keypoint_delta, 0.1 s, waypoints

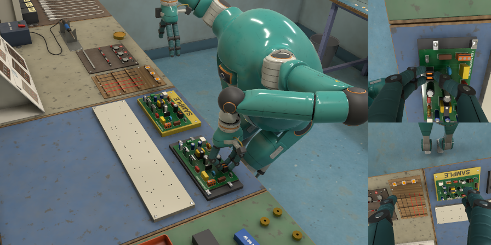R -26 627 1268, 0 100 0, 37 0 -93, 126, tips 0 -75 146, 12 74 147, -12 74 147. L 163 794 827, 4 100 2, -92 4 -38, 12, tips 0 15 146, 12 -15 147, -12 -13 147. Base. Camera 834, 3 61 79, 100 -5 0

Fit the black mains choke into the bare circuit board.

L501502500494500498502500502t500502500i500498500m500498500 B500500500
